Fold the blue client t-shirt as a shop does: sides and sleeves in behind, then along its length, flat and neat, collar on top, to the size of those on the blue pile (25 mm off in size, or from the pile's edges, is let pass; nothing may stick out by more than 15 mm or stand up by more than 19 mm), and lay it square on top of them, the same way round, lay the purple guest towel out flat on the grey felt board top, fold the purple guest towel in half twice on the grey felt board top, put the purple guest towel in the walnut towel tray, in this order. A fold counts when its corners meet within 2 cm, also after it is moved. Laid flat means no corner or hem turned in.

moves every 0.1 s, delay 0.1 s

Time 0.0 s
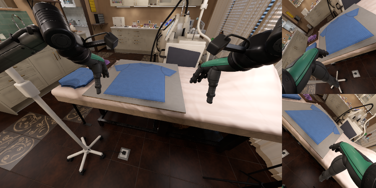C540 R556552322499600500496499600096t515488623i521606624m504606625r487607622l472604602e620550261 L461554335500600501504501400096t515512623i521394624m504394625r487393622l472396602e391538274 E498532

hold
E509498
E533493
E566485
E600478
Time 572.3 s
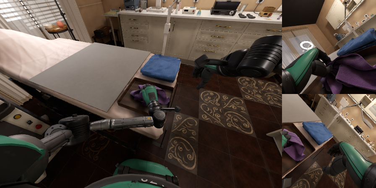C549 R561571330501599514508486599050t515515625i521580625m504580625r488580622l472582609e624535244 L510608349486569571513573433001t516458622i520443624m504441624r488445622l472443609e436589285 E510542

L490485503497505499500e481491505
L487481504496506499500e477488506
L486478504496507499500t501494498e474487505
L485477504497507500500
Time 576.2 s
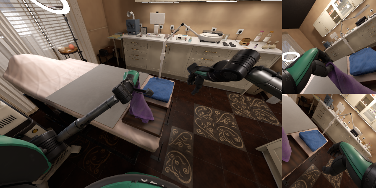C543 R563573342501599514508486599050t515515625i521580625m504580625r488580622l472582609e620554253 L494583367509579561489562422001t516458622i520443624m504442624r488445622l472443609e416593279 E510542

Re496502500 L500496500500500500500e511502488
R500501500499500500500 Le507505494
hold
R500498501
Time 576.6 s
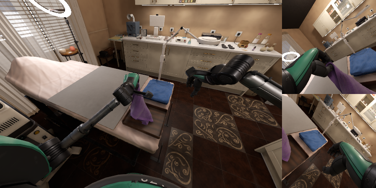C542 R563576343501599513508487599050t515515625i521580625m504580625r488580622l472582609e618557254 L494586367509579561489562422001t516458622i520443624m504442624r488445622l472443609e420596275 E510542

hold
hold
hold
hold
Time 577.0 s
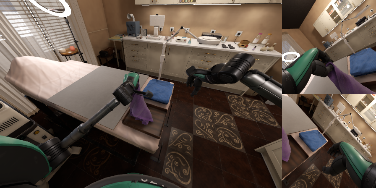C542 R563575343501599513508486599050t515515625i521580625m504580625r488580622l472582609e618557254 L494585367509579561489562422001t516458622i520443624m504442624r488445622l472443609e420596275 E510542

hold
hold
hold
hold
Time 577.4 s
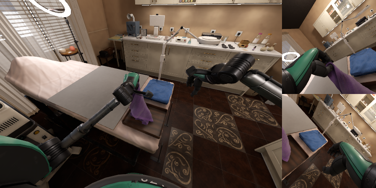C542 R563575343501599514508486599050t515515625i521580625m504580625r488580622l472582609e618557254 L494585367509579561489562422001t516458622i520443624m504442624r488445622l472443609e420596275 E510542

hold
hold
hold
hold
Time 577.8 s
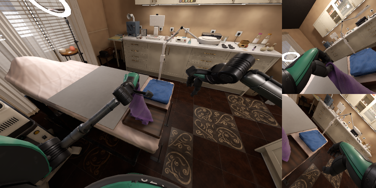C542 R563575343501599514508486599050t515515625i521580625m504580625r488580622l472582609e618557254 L494585367509579561489562422001t516458622i520443624m504442624r488445622l472443609e420596275 E510542

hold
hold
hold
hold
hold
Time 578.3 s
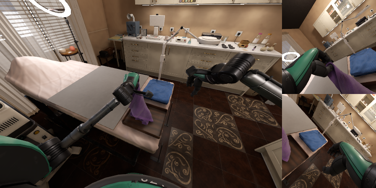C542 R563575343501599514508486599050t515515625i521580625m504580625r488580622l472582609e618557254 L494585367509579561489562422001t516458622i520443624m504442624r488445622l472443609e420596275 E510542

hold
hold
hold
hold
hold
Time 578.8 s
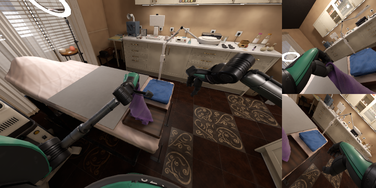C542 R563575343501599514508486599050t515515625i521580625m504580625r488580622l472582609e618557254 L494585367509579561489562422001t516458622i520443624m504442624r488445622l472443609e420596275 E510542

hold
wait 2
L500496499500502500500
L500491498500505500500
L499484497500507499500
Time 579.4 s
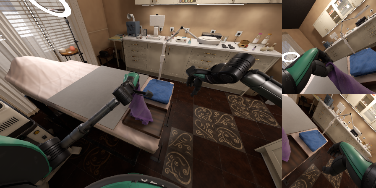C542 R563575343501599514508486599050t515515625i521580625m504580625r488580622l472582609e618557254 L494585367509579561488562422001t516458622i520443624m504442624r488445622l472443609e420596275 E510542

L498480497501509499500
L498476497501512499500
L499473496501514499500
L500471496501514499500
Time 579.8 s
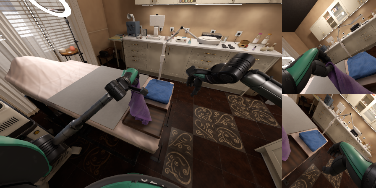C542 R563575343501599514508486599050t515515625i521580625m504580625r488580622l472582609e618557254 L494577366518578560478563425001t516458622i520442624m504442624r488445622l472443609e414592277 E510542

L500472496501514499500
L500473496501514499500
L501473496502514499500
L501474496502514499500
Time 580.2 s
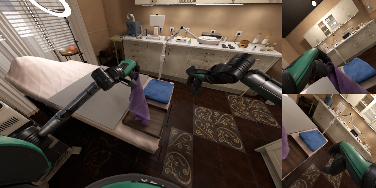C542 R563575343501599514508486599050t515515625i521580625m504580625r488580622l472582609e618557254 L494566364531577556465564432001t516458622i520442624m504442624r488445622l472443609e406584281 E510542

L501475496501514499500
L502475497501514499500
L502476497501514499500i500505499
L502479498501514499500
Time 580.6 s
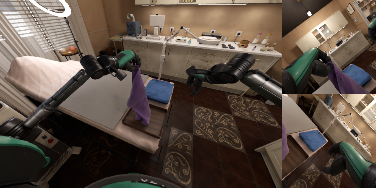C542 R563575343501599514508486599050t515515625i521580625m504580625r488580622l472582609e618557254 L495555363542575551452566442001t517458622i520442624m504442624r488445622l472443609e400575284 E510542

L502482498500514499500
L503483498500514499500t500493498m500502500l500501500
L503484498500514499500
L503485499500514499500r500501500
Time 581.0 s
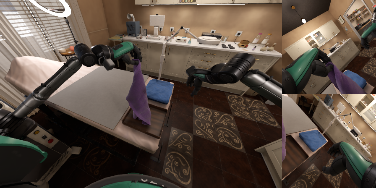C542 R563575343501599514508486599050t515515625i521580625m504580625r488580622l472582609e618557254 L497547361552574542442567453001t517458622i520443625m504443624r488445622l472443609e397567287 E510542

L504485499500515499500t500493497i500506498l500501500
L505485498500515499500
L505485498500514498500
L506486498500514499500
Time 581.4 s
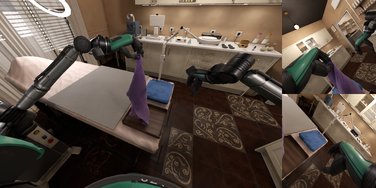C542 R563575343501599514508486599050t515515625i521580625m504580625r488580622l472582609e618557254 L499541360560573531435568466000t517458622i521443625m504443624r488446622l472444609e399565291 E510542

L506486498500514499500
L507485499500514499500
L507486499500514499500
L507486499500514499500
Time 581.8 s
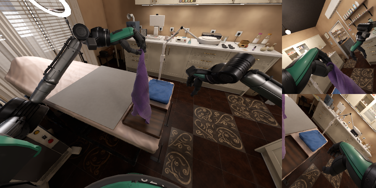C542 R563575343501599514508486599050t515515625i521580625m504580625r488580622l472582609e618557254 L501535359567572518430569480000t517458622i521443625m504443624r488446622l472444609e407565297 E510542

L507486498500514499500
L508487498500514499500
L509487499500514499500e520488515
L509487499500514499500
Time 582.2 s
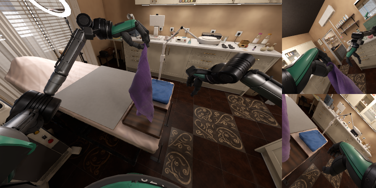C542 R563575343501599514508486599050t515515625i521580625m504580625r488580622l472582609e618557254 L505529358570571504429570495000t517458622i521443625m504443624r488446622l472444609e416562303 E510542

L509487499501513500500m500501500
L509489498501512500500
L507490499500511499500
L505493499500508499500
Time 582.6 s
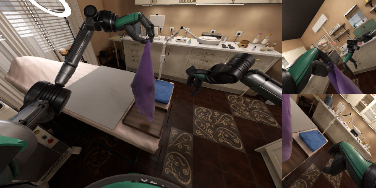C542 R563575343501599514508486599050t515515625i521580625m504580625r488580622l472582609e618557254 L509524357570571491430570509000t517458622i521443625m504444624r488446622l472444609e424557309 E510542

L504495499500506500500
hold
hold
hold
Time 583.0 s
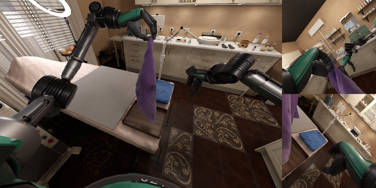C542 R563575343501599514508486599050t515515625i521580625m504580625r488580622l472582609e618557254 L510522357569571484431571516000t517458622i521443625m504444624r488446622l472444609e429554312 E510542

L500499500
hold
L500499500
hold
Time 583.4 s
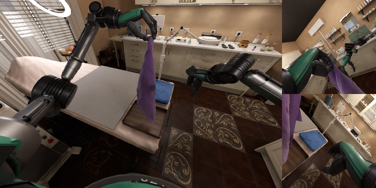C542 R563575343501599514508486599050t515515625i521580625m504580625r488580622l472582609e618557254 L510522357569571485431571515000t517458622i521443625m504444624r488446622l472444609e429554312 E510542

hold
hold
hold
hold
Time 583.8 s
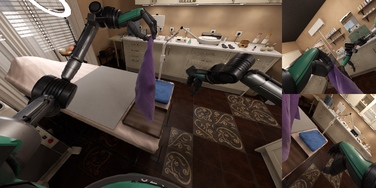C542 R563575343501599514508486599050t515515625i521580625m504580625r488580622l472582609e618557254 L510522357569571485431571515000t517458622i521443625m504444624r488446622l472444609e429554312 E510542

hold
hold
hold
hold
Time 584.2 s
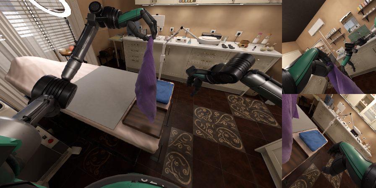C542 R563575343501599514508486599050t515515625i521580625m504580625r488580622l472582609e618557254 L510522357569571485431571515000t517458622i521443625m504444624r488446622l472444609e429554312 E510542

hold
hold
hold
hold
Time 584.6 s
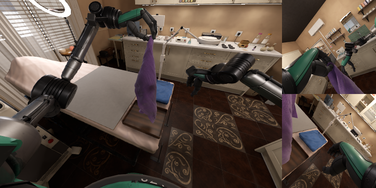C542 R563575343501599514508486599050t515515625i521580625m504580625r488580622l472582609e618557254 L510522357569571485431571515000t517458622i521443625m504444624r488446622l472444609e429554312 E510542

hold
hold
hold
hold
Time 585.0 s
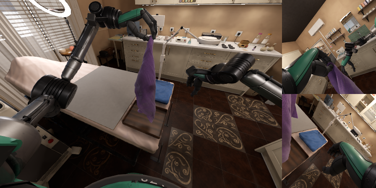C542 R563575343501599514508486599050t515515625i521580625m504580625r488580622l472582609e618557254 L510522357569571485431571515000t517458622i521443625m504444624r488446622l472444609e429554312 E510542

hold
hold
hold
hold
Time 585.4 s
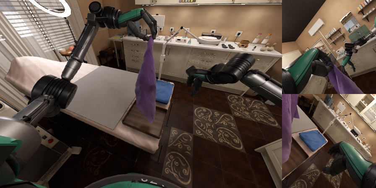C542 R563575343501599514508486599050t515515625i521580625m504580625r488580622l472582609e618557254 L510522357569571485431571515000t517458622i521443625m504444624r488446622l472444609e429554312 E510542

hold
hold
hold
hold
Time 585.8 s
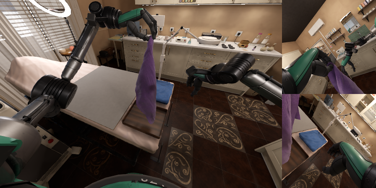C542 R563575343501599514508486599050t515515625i521580625m504580625r488580622l472582609e618557254 L510522357569571485431571515000t517458622i521443625m504444624r488446622l472444609e429554312 E510542

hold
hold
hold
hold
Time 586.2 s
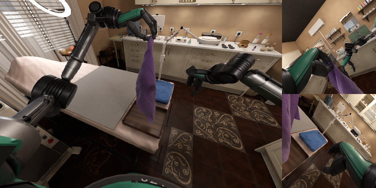C542 R563575343501599514508486599050t515515625i521580625m504580625r488580622l472582609e618557254 L510522357569571485431571515000t517458622i521443625m504444624r488446622l472444609e429554312 E510542

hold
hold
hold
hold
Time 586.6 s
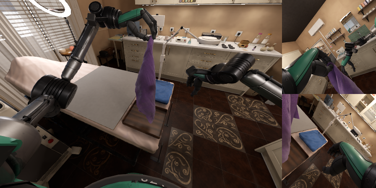C542 R563575343501599514508486599050t515515625i521580625m504580625r488580622l472582609e618557254 L510522357569571485431571515000t517458622i521443625m504444624r488446622l472444609e429554312 E510542

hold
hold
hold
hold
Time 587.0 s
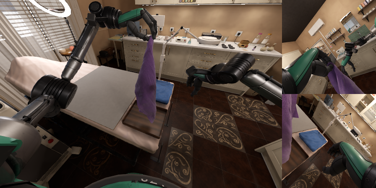C542 R563575343501599514508486599050t515515625i521580625m504580625r488580622l472582609e618557254 L510522357569571485431571515000t517458622i521443625m504444624r488446622l472444609e429554312 E510542

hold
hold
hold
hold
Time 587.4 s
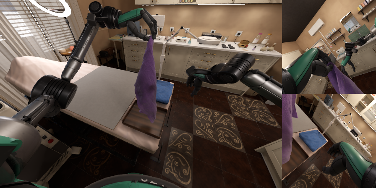C542 R563575343501599514508486599050t515515625i521580625m504580625r488580622l472582609e618557254 L510522357569571485431571515000t517458622i521443625m504444624r488446622l472444609e429554312 E510542

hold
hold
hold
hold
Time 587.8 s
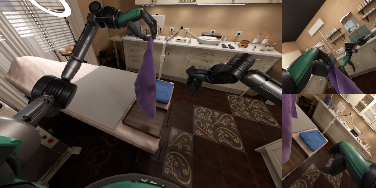C542 R563575343501599514508486599050t515515625i521580625m504580625r488580622l472582609e618557254 L510522357569571485431571515000t517458622i521443625m504444624r488446622l472444609e429554312 E510542

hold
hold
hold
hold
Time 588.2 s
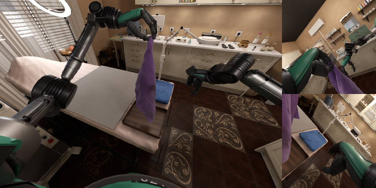C542 R563575343501599514508486599050t515515625i521580625m504580625r488580622l472582609e618557254 L510522357569571485431571515000t517458622i521443625m504444624r488446622l472444609e429554312 E510542

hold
R498499503500499502500
R496499506499499505500i500499500l500499500
R494498511499498508500
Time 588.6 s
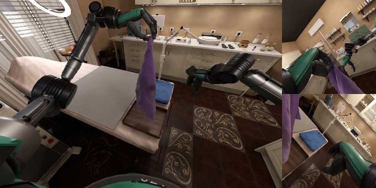C542 R563575344500599514508486599050t515515625i521580625m504580625r488580622l472582609e618557254 L510522357569571485431571515000t517458622i521443625m504444624r488446622l472444609e429554312 E510542

R493497515498497510500m500499500r500499500
R490497518498496513500
R489497520498495515500
R488497521498495516500
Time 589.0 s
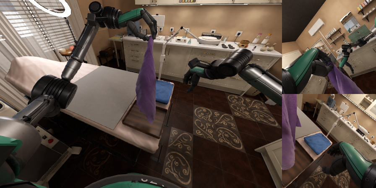C542 R559574349485598510505490599049t515515625i521579625m504579625r488579622l472581609e616559257 L510522357569571485431571515000t517458622i521443625m504444624r488446622l472444609e429554312 E510542

R488497521497495515500t500501500l500499500
R488497521497496515500
R488497521498496516500r500499500
R488497521498495516500i500499500m500499500
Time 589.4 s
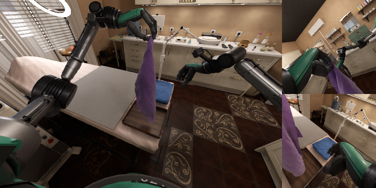C542 R553573358464593504499495600049t515515625i521579625m504579625r488579622l472581609e612561262 L510522357569571485431571515000t517458622i521443625m504444624r488446622l472444609e429554312 E510542

R488498521498495516500i501500500
R488498521497496515500i500499500
R488498521497496515500t500501500l500499500
R488497522498495516500
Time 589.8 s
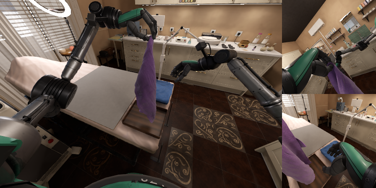C542 R547571366443582498493498600048t515515625i521578625m504578625r488578622l472581609e605564269 L510522357569571485431571515000t517458622i521443625m504444624r488446622l472444609e429554312 E510542

R487498522498495516500r500499500
R487498522497496515500
R488498521497496515500
R489498519498496514500
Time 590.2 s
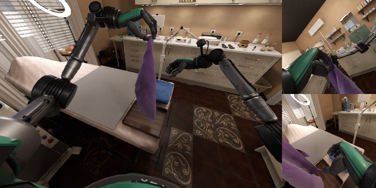C542 R541570375427567489486500599047t515516625i521578625m504578625r488578622l472580609e596565277 L510522357569571485431571515000t517458622i521443625m504444624r488446622l472444609e429554312 E510542

R490499516498497512500t500501500
R492499512499498509500i500499500m500499500
R495499509499499506500
R497499504500499503500
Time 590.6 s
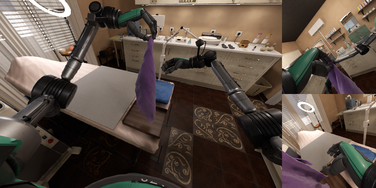C542 R537569382417553483480500598046t515517625i521577625m504578625r488578622l472580609e586563284 L510522357569571485431571515000t517458622i521443625m504444624r488446622l472444609e429554311 E510542

R499500501
R500500500500500500500
hold
hold
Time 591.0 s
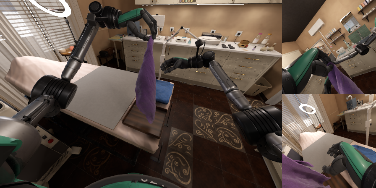C542 R536569383415550482479500598045t515517625i521577625m504577625r488578622l472580609e584562285 L510522357569571485431571515000t517458622i521443625m504444624r488446622l472444609e429554312 E510542

R498500498500500501500r500499500l500499500
R495500496l500498500
R490501495499500502500t500505499i500498500m500498500r500499500
R487502494499499503500t500502500r500498500l500498500
R484502492499499504500t500503500
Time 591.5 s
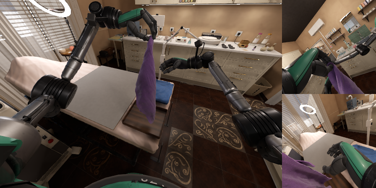C542 R534569382415549482479500598043t515518624i521576625m504576625r488577622l472578609e584564284 L510522357569571485431571515000t517458622i521443625m504444624r488446622l472444609e429554312 E510542

R482502491499499504500t500507499i500496499m500498499r500498500l500498500
R481503491499499505500t500501500i500499500m500499500
R482502491499499505500t500505499i500497500m500498500r500498500
R484502492499499504500t500499500i500501500m500501500
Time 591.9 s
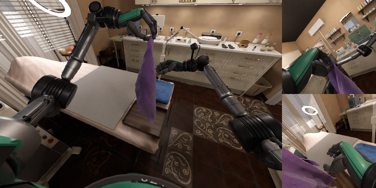C542 R527570379412543480478500598035t516524624i521573625m504574625r488575622l472576609e583568282 L510522357569571485431571515000t517458622i521443625m504444624r488446622l472444609e429554312 E510542

R486502492499499503500t500504500i500498500m500499500l500499500
R489501494500499503500t499497500i500500501
R492501496500499502500
R496500498t500496500
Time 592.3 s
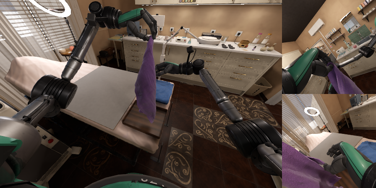C542 R521571376410539479477500597033t515525624i521572625m504573625r488573622l472575609e582572281 L510522357569571485431571515000t517458622i521443625m504444624r488446622l472444609e429554312 E510542

R498500499
hold
hold
R499498500e503498500
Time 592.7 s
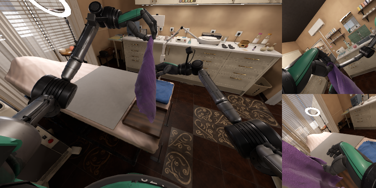C542 R520571375410538478476500597037t515521624i521572626m504573625r488573622l472575609e582573281 L510522357569571485431571515000t517458622i521443625m504444624r488446622l472444609e429554312 E510542

R498496500
R497493500
R495491501
R492491501
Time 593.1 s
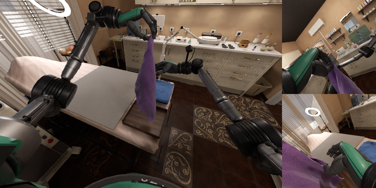C542 R519569375410538478476500597037t515521624i521572626m504573625r488573622l472575609e582571281 L510522357569571485431571515000t517458622i521443625m504444624r488446622l472444609e429553312 E510542

R490492501
R488494501
R488497502
R488502502
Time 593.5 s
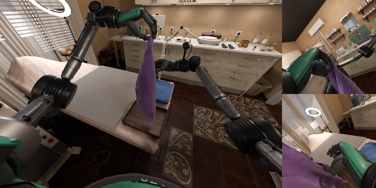C542 R514566376410538478476500597037t515521624i521572626m504573625r488573622l472575609e581570282 L510522357569571485431571515000t517458622i521443625m504444624r488446622l472444609e429553312 E510542

R489505501
R491507501
R493508501
R495506501
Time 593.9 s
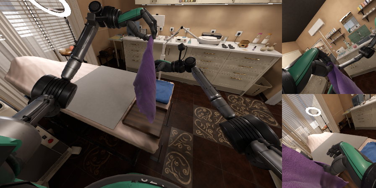C542 R510568377410538478476500597037t515521624i521572626m504573625r488573622l472575609e578571283 L510522357569571485431571515000t517458622i521443625m504444624r488446622l472444609e429553312 E510542

R497504500
hold
R499501499
hold
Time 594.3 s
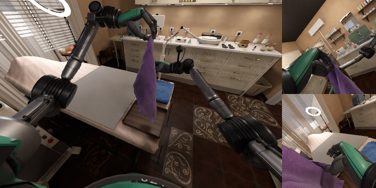C542 R509570377410538478476500597037t515521624i521572626m504573625r488573622l472575609e577571283 L510522357569571485431571515000t517458622i521443625m504444624r488446622l472444609e429553312 E510542

hold
hold
hold
hold
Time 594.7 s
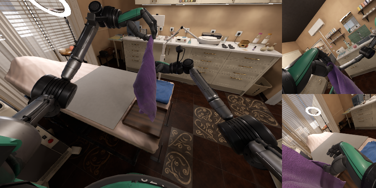C542 R509570377410538478476500597037t515521624i521572626m504573625r488573622l472575609e577571283 L510522357569571485431571515000t517458622i521443625m504444624r488446622l472444609e429553312 E510542

hold
hold
hold
hold
